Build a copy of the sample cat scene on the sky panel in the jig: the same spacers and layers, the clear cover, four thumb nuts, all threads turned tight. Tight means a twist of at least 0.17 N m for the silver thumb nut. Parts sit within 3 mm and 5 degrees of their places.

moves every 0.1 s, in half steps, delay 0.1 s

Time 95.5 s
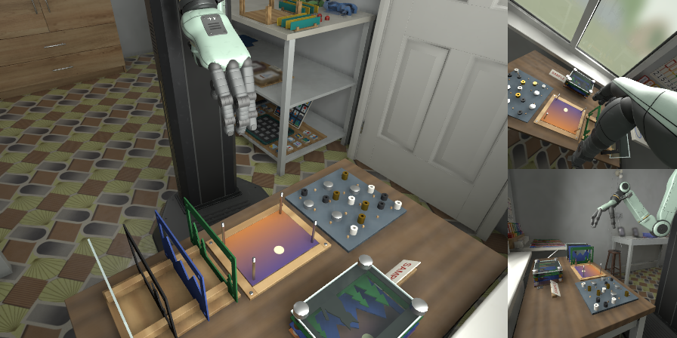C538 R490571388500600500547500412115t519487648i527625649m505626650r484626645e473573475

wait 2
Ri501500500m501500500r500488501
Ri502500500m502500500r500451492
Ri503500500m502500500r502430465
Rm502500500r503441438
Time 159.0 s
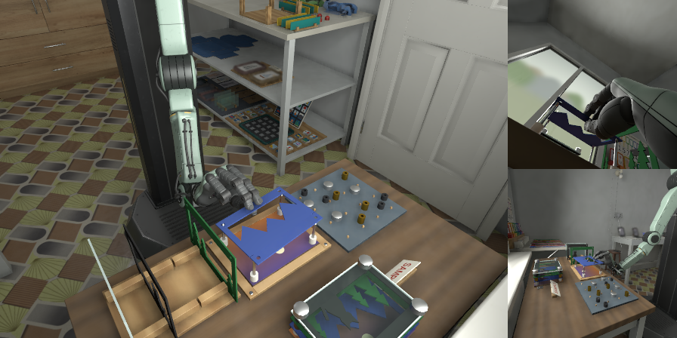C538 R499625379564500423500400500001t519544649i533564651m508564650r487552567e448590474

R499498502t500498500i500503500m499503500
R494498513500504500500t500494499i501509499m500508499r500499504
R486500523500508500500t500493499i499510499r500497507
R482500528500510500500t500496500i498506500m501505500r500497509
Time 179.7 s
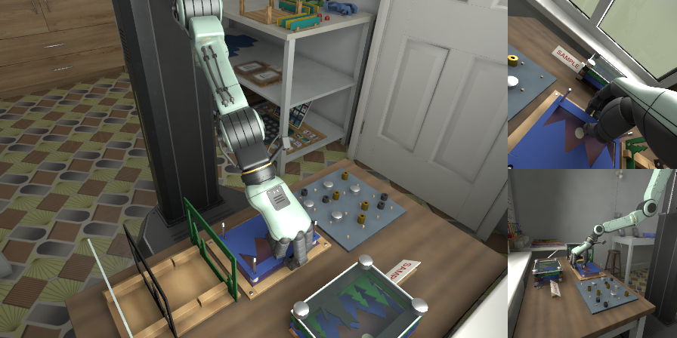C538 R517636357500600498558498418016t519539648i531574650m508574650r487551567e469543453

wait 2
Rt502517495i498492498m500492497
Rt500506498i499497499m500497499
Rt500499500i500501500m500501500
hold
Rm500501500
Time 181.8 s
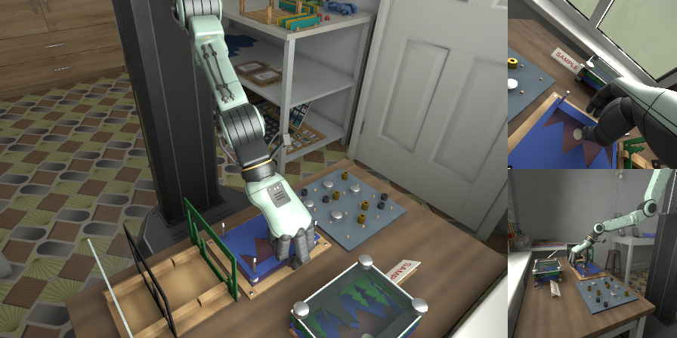C538 R517633356500600497558498418030t519531649i531580650m508581650r487549579e469543454

R508420502
R517418506502498501500t500502500i500498500m500498500
R538422512502496501500t500505500i500495500m500495500
R556428521502494501500t501505499i499497499m500497499
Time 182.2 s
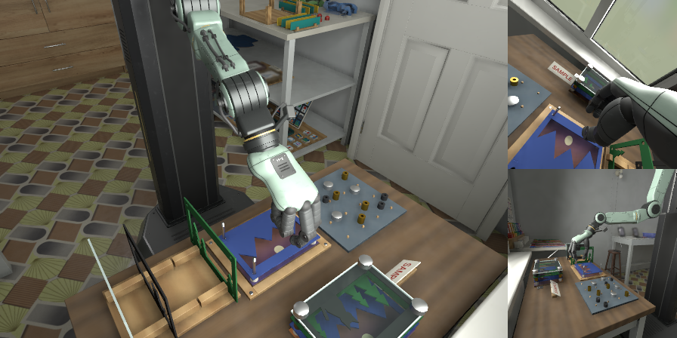C538 R519616357500600497558498419029t519532649i531580650m508580650r487549579e467544460

R569434527502492501500t500501500i500499500m500499500
R577438527502492501500m500499500
R579440528502492501500t501507498i500496499m500496499r500500499
R579440530503492499500t500500501i500499500m500499500r500500501
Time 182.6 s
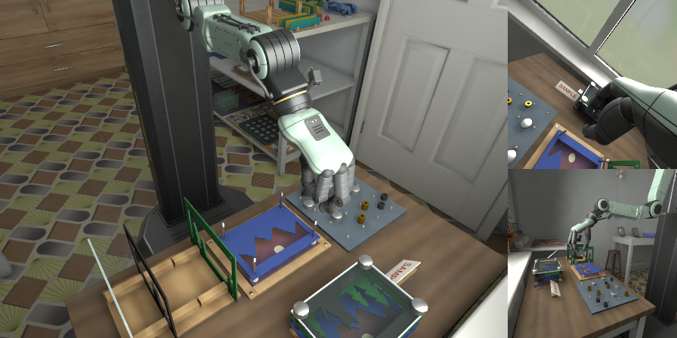C538 R533601363500600498562498422023t519535648i531577650m508577650r487549579e470544460

R579440530503492499500t500502500i500499500m500499500r500500501
R579440528502492501500t500508498i499496499m500496499r500500498
R579440528503490499500t500499500i500500501m500501500r500499500
R577440527503490499500i500501501r500500501
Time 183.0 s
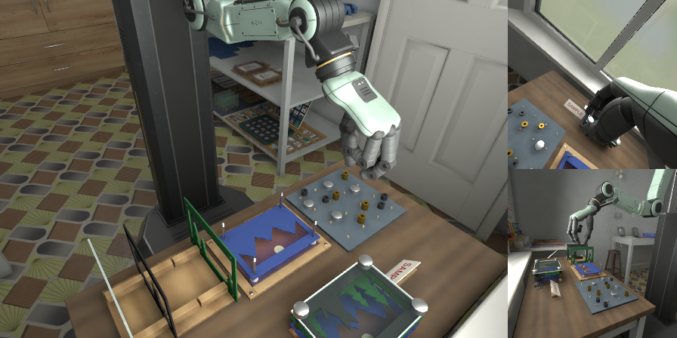C538 R551588369499600499567499425015t520540648i531574649m508574649r487549579e476543457

R573444528503492499500m500503501
R563450525502494501500
R545464517500496500500
R529478509
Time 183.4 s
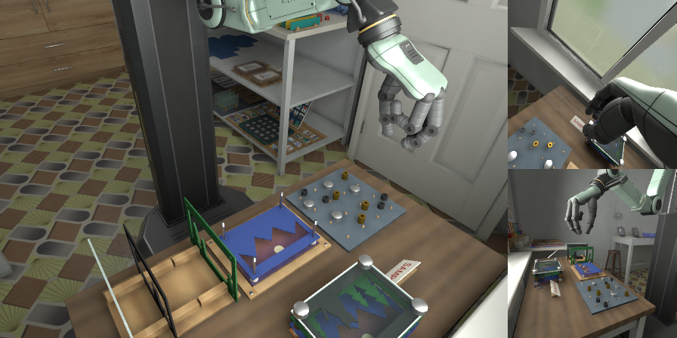C538 R567576376499600500571500430020t520537648i531575650m508576650r487549580e484540453

R513490504503498499500
hold
hold
hold
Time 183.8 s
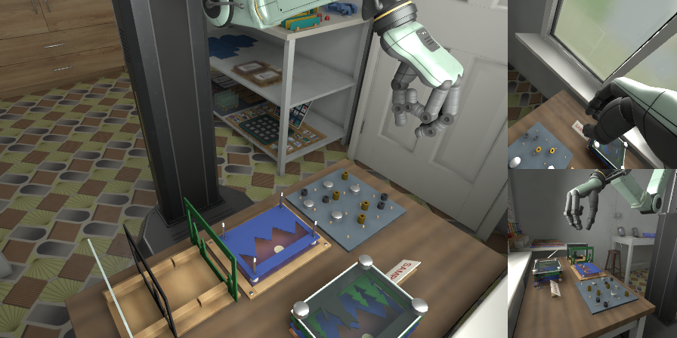C538 R571573377500600500572500431020t520536648i531575650m508576650r487549580e487539452

B499500500
B492500500
B480500500
R496496505498500499500 B467500500
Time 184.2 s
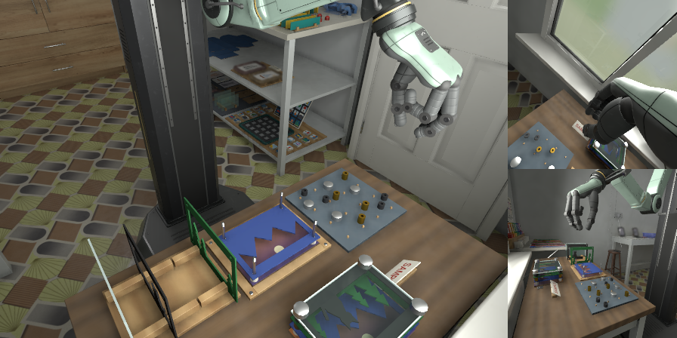C538 R570573378500600501572501431020t520536648i531575650m508576650r487549580e486539453

B457500500
R496494507 B452500500
B453500500
B460500500
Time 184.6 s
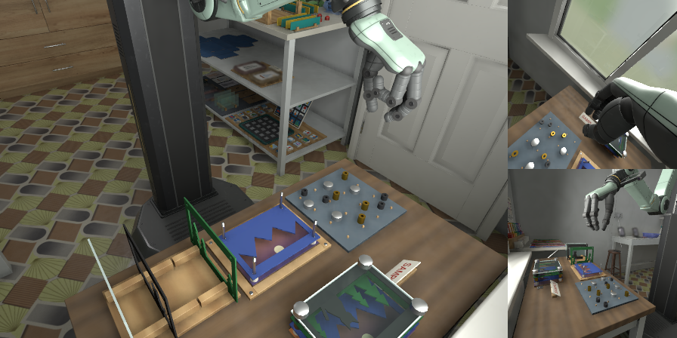C538 R560573393500600500572500431020t520536648i531575650m508576650r487549580e476539468

B471500500
B485500500
hold
hold
